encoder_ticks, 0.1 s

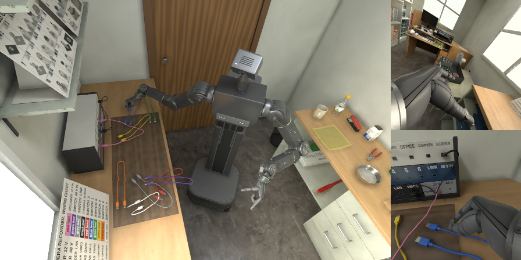R joints -19 34 111 50 60 -71 -21, 32 -757 63, 69 9 -72, 13 -99 0, 0, tips 12 33 104, 14 42 105, 5 36 59, -8 34 52, -18 33 47. L joints -2 47 -21 128 3 -43 125, 500 180 201, 56 -74 -37, -76 -64 11, 61, tips 13 11 103, 13 -88 104, 5 -37 62, -8 -34 56, -18 -32 50. Torso joints 809. Base. Camera 1058 -15 1282, -64 -14 -76, -29 95 8
1833,2431,3316,2612,2730,1243,1808,0,12,33,104,14,42,105,5,36,59,-8,34,52,-18,33,47,2029,2580,1809,3504,2079,1564,3469,61,13,11,103,13,-88,104,5,-37,62,-8,-34,56,-18,-32,50,809,0,0,2048

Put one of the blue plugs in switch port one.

1832,2441,3314,2565,2738,1265,1774,1,13,38,103,15,37,103,5,36,57,-8,35,51,-18,34,46,2029,2580,1809,3504,2079,1563,3469,60,13,10,103,13,-89,104,5,-37,62,-9,-34,55,-18,-32,50,809,0,0,2048
